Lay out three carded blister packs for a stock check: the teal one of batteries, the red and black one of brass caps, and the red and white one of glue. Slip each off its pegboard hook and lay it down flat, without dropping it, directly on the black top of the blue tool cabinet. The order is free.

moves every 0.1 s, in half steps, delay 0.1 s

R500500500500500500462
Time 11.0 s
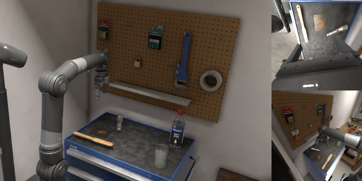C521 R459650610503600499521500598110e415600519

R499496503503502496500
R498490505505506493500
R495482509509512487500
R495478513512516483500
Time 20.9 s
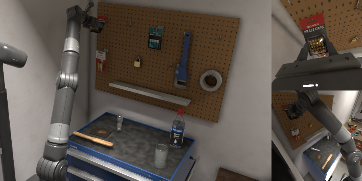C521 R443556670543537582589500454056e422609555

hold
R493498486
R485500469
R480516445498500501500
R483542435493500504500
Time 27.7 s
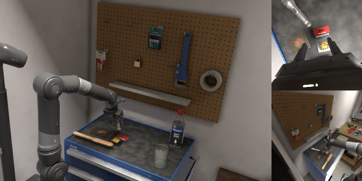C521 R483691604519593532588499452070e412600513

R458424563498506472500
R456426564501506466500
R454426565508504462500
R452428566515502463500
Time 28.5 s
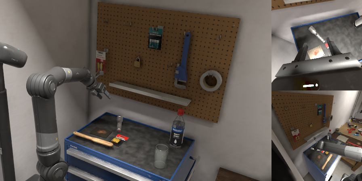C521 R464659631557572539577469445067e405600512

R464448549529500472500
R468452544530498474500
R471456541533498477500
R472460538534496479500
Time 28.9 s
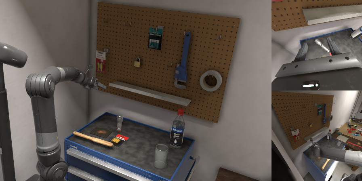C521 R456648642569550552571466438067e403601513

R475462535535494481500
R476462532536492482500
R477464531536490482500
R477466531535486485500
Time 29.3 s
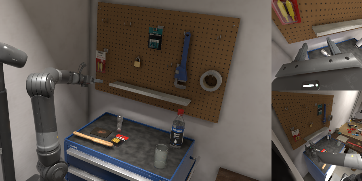C521 R450640649572525564569473433067e403601514

R479468530536486487500
R481470529535484490500
R481470529535482490500
R482470527536480491500
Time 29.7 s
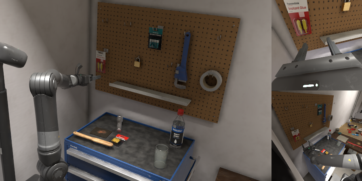C521 R446634656567501574574483434067e406600517

R482474527534478492500
R486474525530478494500
R487478524529478495500
R492480520525480497500
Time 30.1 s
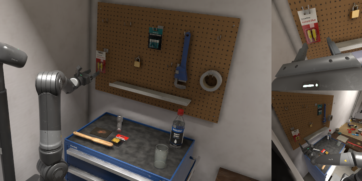C521 R442628661555479581582494443067e411601521

R495486516517484498500
R497492508511490499500
R499496503
R500498500
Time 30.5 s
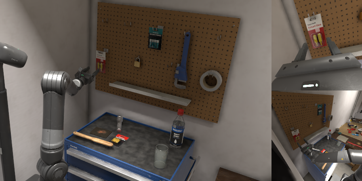C521 R441625665545468583588500452067e415601525

hold
hold
R508498512
R517494525
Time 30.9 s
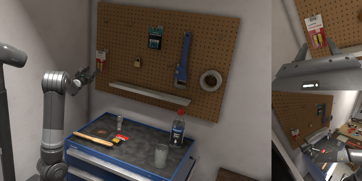C521 R441625665545467583588500453067e415601525

R527494542497500499500
R530490552496500500500
R531492549
R523494538500500500496
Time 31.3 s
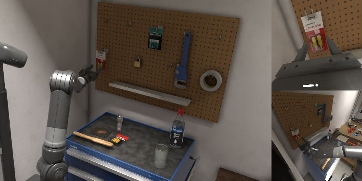C521 R446623674545469584588500453067e422602531

R518498527
R513498522
R506498513
R502498504500500500496
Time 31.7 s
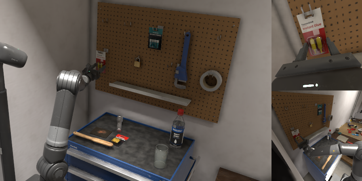C521 R449623680545469584588500453063e428604537

hold
R500500500500500500496
hold
R500500500500500500496
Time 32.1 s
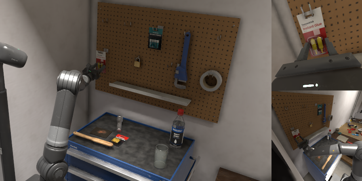C521 R449623680545469584588499453055e428604538

hold
R500500500500500500496
hold
R500500500500500500496
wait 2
R492496484486500507500
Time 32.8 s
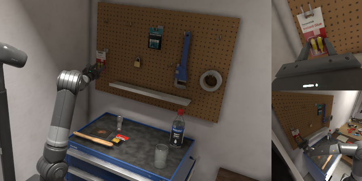C521 R449623680545469584588500453053e428604538

R482494469470500517500
R479492461465500519500
R481492467465500519500
R483490470467500519500
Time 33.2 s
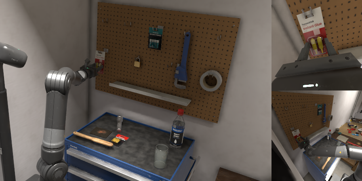C521 R446622675547490588588499453053e418601528

R485490474469502518500
R489490478470502517500
R491490482472500516500
R492490484476500514500
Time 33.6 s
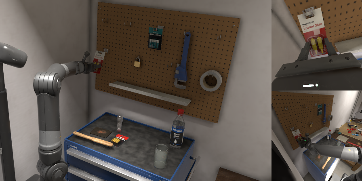C521 R443620669547516587588499452053e409600519

R493494490483500511506
hold
hold
R502502499
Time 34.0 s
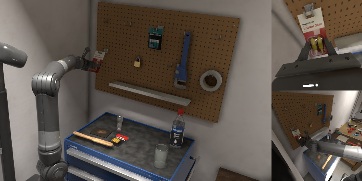C521 R442618668546526585588500453053e408600518

hold
hold
R499492494491500504500
R496484487485500510500
R491472482478500513500
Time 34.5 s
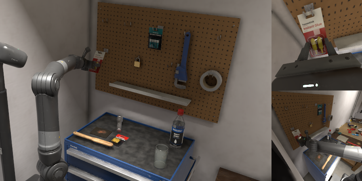C521 R442618667545528584588499453053e408600517

R488468479474500515500
R489472483481500511500
R492476488
R493478490
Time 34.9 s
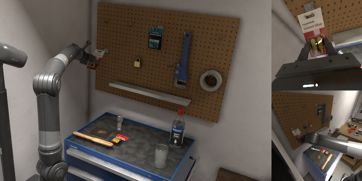C521 R440612664542545579588500453053e409600518

R495478489
R496486493
hold
hold
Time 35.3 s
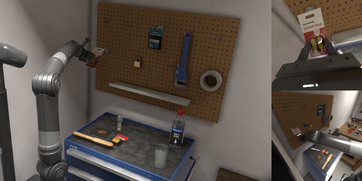C521 R439608662542546578588500453053e408600517

hold
R493498486
R486500467
R489516441495500503500
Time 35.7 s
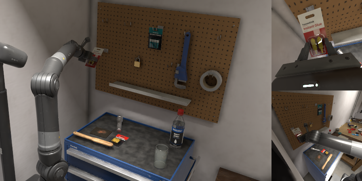C521 R438608660542546579588500453053e407600516

R501538424489500505500
R521556416482500509500
R541568420477500511500
R557574425474502515500
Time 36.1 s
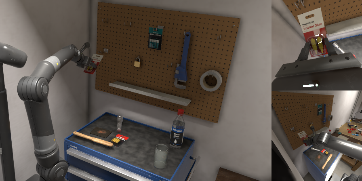C521 R441617644540554574588500453053e399601504

R560572428474502515500
R567570432474500515500
R570570434475500512500
R571572436475502512500
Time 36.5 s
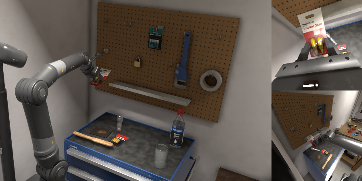C521 R454632629533570563588500453053e399602499

R572570438473502513500
R573572440474502515500
R573572440474502515500
R573572440475502512500
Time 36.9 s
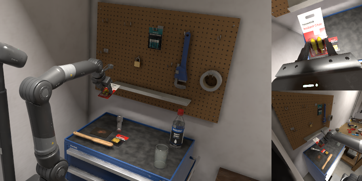C521 R469647616526584548588500452053e403601500

R572574442475500512500
R568574444475500512500
R568576444475502512500
R568578449482502509500
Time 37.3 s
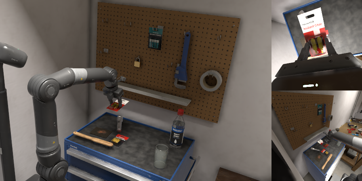C521 R484663604518593532588500452053e409600507

R567580451491500504500
R565582455496500502500
R562586458
R557592466
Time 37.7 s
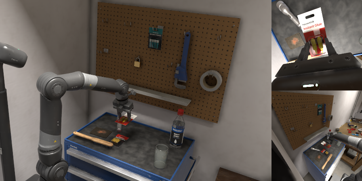C521 R498680595515595526588500452053e415600514

R549596469
R540600476
R529600481
R517588489
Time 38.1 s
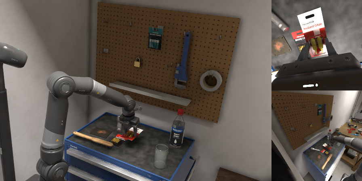C521 R507701589515596526588500452053e423601521

R508568494
R502546499
R500528500
R500514500
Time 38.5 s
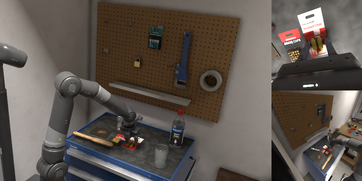C521 R509714587515595526587499452053e429602527

R500504500
hold
hold
R500502500500500500512
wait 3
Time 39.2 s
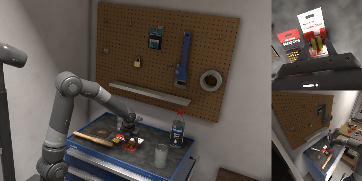C521 R509715587515595526587499452058e430603527

hold
hold
R498492501
R499476503
R504452507504500498500
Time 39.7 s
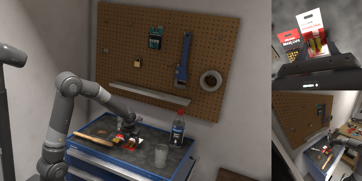C521 R509715587515595526587499451065e430603527

R510428515512498497500
R511412523522498491512
R512404530530498489500
R513402531536496487500
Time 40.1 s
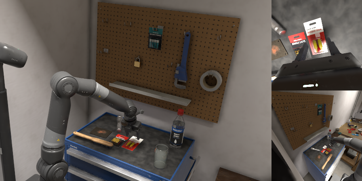C521 R511701591518592534588501452065e425601522

R514400529538496486500
R511398528537496484500
R511396528535496485500
R511392526535496485500
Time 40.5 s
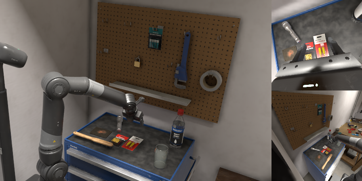C521 R513680597525578557589504455077e418600514

R509390522537496484500
R506388522536496482500
R506388522536496482500
R508386521536498482500
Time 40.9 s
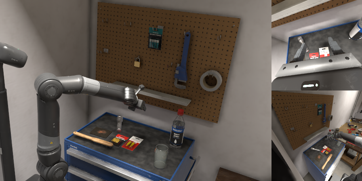C521 R515657602531558575591505459077e412600509

R507384519535500481500
R506384517535500481500
R505382515535500481500
R505382515535502481500
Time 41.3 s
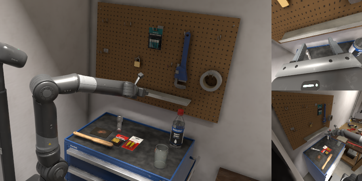C521 R517633606536533587592503460077e409601505

R507382514535502481500
R506384517535504481500
R507384514535504481500
R506386517535506481500
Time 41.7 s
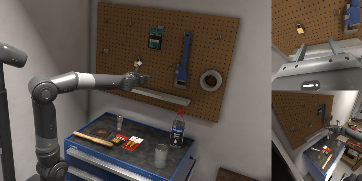C521 R519609609541505591591501459077e409601503

R508388516535506481500
R510394520534506483500
R511402522532506484500
R511422523529504486500
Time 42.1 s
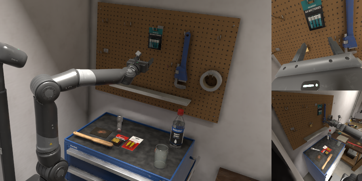C521 R520585613543477587589500455077e411600506

R511446522522504489500
R508470516513502494500
R504486507
hold
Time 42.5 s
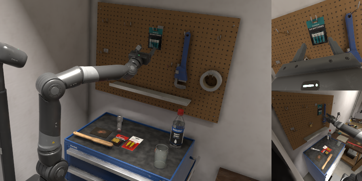C521 R522573617543461581588500453077e415600511

hold
hold
R508496512
R519490526
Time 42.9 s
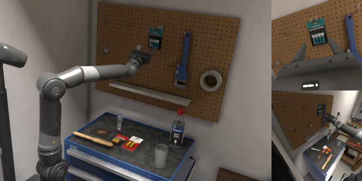C521 R523572617543461581588500453077e415600511

R531486545
R536482556503500501500
R534486555
R526490543500500500496
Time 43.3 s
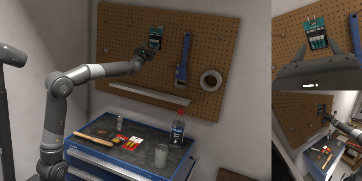C521 R529569627543460581588501453077e421601519

R519494531
R514498524
R508498512
R502498504
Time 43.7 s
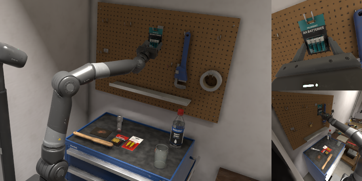C521 R533568634543461581588500453074e427602526

R500498500502500499496
hold
R500500500500500500496
hold
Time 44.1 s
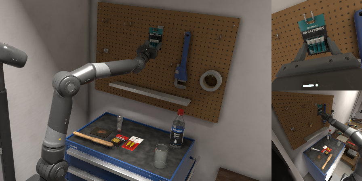C521 R533568634543460581588500453065e427602527

R500500500500500500496
hold
R500500500500500500496
hold
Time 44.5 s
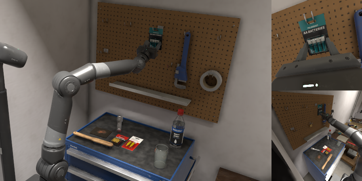C521 R533568634543460581588500453061e427602527

hold
hold
R500500500500500500506
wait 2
R491496487484500508500
R482494473470500517500
R481492465467500519500
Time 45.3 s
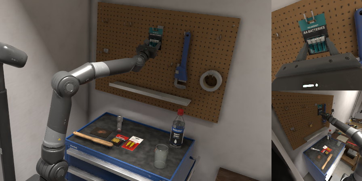C521 R532568632544467583588500453061e426602526

R486494471469500518500
R488492475469500518500
R488490479469500518500
R490492480467502519500
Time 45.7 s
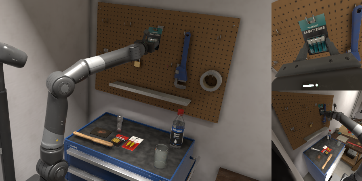C521 R529566627547493588588501453061e422601520

R492490479467502519500
R494492483472502516500
hold
R501502497496500502500
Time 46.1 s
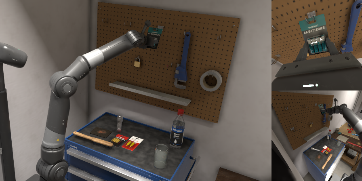C521 R527564623547517587588500453061e425601523

hold
hold
R499492494491500504500
R494484487480500510500
R491474482474500515500
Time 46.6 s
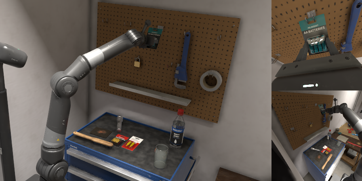C521 R527564623546520587588500453061e426602524

R491472482474502515500
R492476484482500509500
R494478487
R495476489
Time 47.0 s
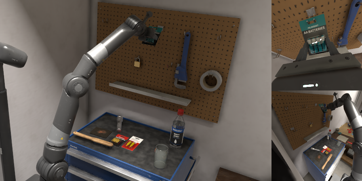C521 R525559619543539581588500453061e437605534

R495476489501502502500
R496484493
hold
hold
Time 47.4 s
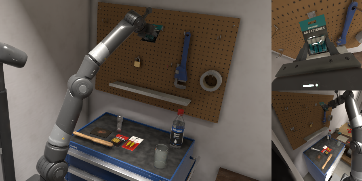C521 R524554617544539581588500452061e441607536

hold
R493500486
R484504468
R477522449498500501500
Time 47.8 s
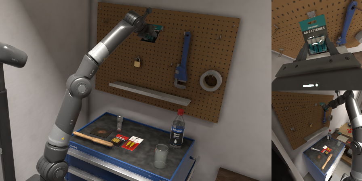C521 R523555615543539581588501453061e440606535

R475554441493500504500
R482582440486500507500
R492600448478500511500
R504612458475500512500
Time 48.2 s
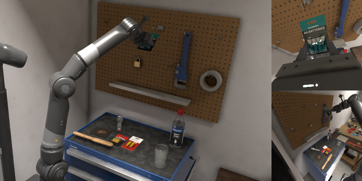C521 R519567603542546578588500453061e425601521

R507612463478500513500
R511614468478500513500
R514614469478500513500
R513614471477500511500
